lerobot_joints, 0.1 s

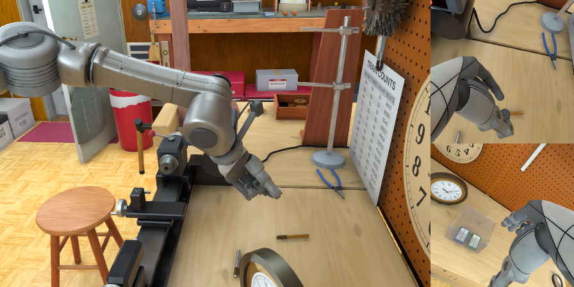R joints 116 37 -65 100 -95 99 -92, 483 68 1163, 0 0 -100, 100 0 0, 104, tips 9 -10 133, 25 112 135, 7 113 135, -11 113 131. L joints 81 77 -97 61 -93 52 -38, 752 600 898, 73 -16 -67, 32 -78 54, 8, tips 17 -33 122, 18 -68 123, 7 -47 80, -11 -44 71. Torso joints 626. Camera 739 -9 1328, -16 88 -45, 99 16 -3
{"right_j1.pos": 116.5, "right_j2.pos": 37.4, "right_j3.pos": -65.4, "right_j4.pos": 100.5, "right_j5.pos": -94.7, "right_j6.pos": 98.7, "right_j7.pos": -92.2, "right_grip.pos": 100, "right_thumb_x.pos": 8.8, "right_thumb_y.pos": -9.9, "right_thumb_z.pos": 133.1, "right_index_x.pos": 24.9, "right_index_y.pos": 112.2, "right_index_z.pos": 134.9, "right_middle_x.pos": 6.5, "right_middle_y.pos": 112.7, "right_middle_z.pos": 135.4, "right_ring_x.pos": -11.4, "right_ring_y.pos": 113.1, "right_ring_z.pos": 131.4, "left_j1.pos": 81.0, "left_j2.pos": 77.0, "left_j3.pos": -97.4, "left_j4.pos": 61.0, "left_j5.pos": -92.6, "left_j6.pos": 51.7, "left_j7.pos": -38.3, "left_grip.pos": 7, "left_thumb_x.pos": 16.9, "left_thumb_y.pos": -33.4, "left_thumb_z.pos": 122.0, "left_index_x.pos": 18.4, "left_index_y.pos": -67.7, "left_index_z.pos": 123.4, "left_middle_x.pos": 6.8, "left_middle_y.pos": -46.7, "left_middle_z.pos": 80.3, "left_ring_x.pos": -11.2, "left_ring_y.pos": -43.8, "left_ring_z.pos": 71.0, "t1.pos": 626.3}

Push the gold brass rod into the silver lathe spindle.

{"right_j1.pos": 116.5, "right_j2.pos": 37.4, "right_j3.pos": -65.3, "right_j4.pos": 100.5, "right_j5.pos": -94.7, "right_j6.pos": 98.7, "right_j7.pos": -92.2, "right_grip.pos": 100, "right_thumb_x.pos": 8.8, "right_thumb_y.pos": -9.9, "right_thumb_z.pos": 133.1, "right_index_x.pos": 24.9, "right_index_y.pos": 112.2, "right_index_z.pos": 134.9, "right_middle_x.pos": 6.5, "right_middle_y.pos": 112.7, "right_middle_z.pos": 135.4, "right_ring_x.pos": -11.4, "right_ring_y.pos": 113.0, "right_ring_z.pos": 131.4, "left_j1.pos": 82.7, "left_j2.pos": 69.6, "left_j3.pos": -101.7, "left_j4.pos": 57.0, "left_j5.pos": -100.5, "left_j6.pos": 57.0, "left_j7.pos": -41.3, "left_grip.pos": 7, "left_thumb_x.pos": 16.5, "left_thumb_y.pos": -33.2, "left_thumb_z.pos": 122.0, "left_index_x.pos": 18.3, "left_index_y.pos": -67.6, "left_index_z.pos": 123.3, "left_middle_x.pos": 6.8, "left_middle_y.pos": -46.7, "left_middle_z.pos": 80.4, "left_ring_x.pos": -11.1, "left_ring_y.pos": -43.8, "left_ring_z.pos": 71.0, "t1.pos": 626.3}
